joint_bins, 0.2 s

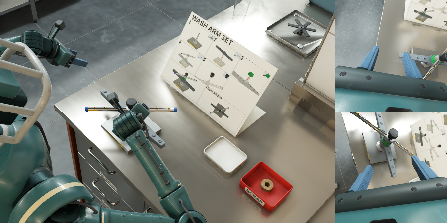R joints 65 39 -59 130 55 -79 166, 436 -39 231, 52 47 -71, 82 -6 57, 90. L joints 32 69 -22 132 -130 77 46, 474 301 225, 73 -4 -69, -5 -100 0, 56. Torso joints 484. Base. Camera -105 -645 1202, 50 43 -75, 72 -69 7

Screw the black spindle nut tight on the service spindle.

done
